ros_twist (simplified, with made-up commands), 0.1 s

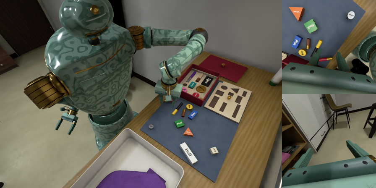R -132 -323 497, 36 -89 -28, -93 -36 -4, 110. L 430 131 814, 0 1 -100, -94 -34 0, 48. Base. Camera 657 -242 1367, -50 45 -74, 74 67 -9

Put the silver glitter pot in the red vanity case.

right_twist: {linear: {x: 0.000, y: 0.000, z: 0.000}, angular: {x: 0.00, y: 0.00, z: 0.00}}
right_gripper: {position: 0.110}
left_twist: {linear: {x: 0.006, y: -0.242, z: -0.040}, angular: {x: -0.01, y: -0.02, z: 0.42}}
left_gripper: {position: 0.048}
cmd_vel: {linear: {x: 0.000, y: 0.000}, angular: {z: 0.00}}
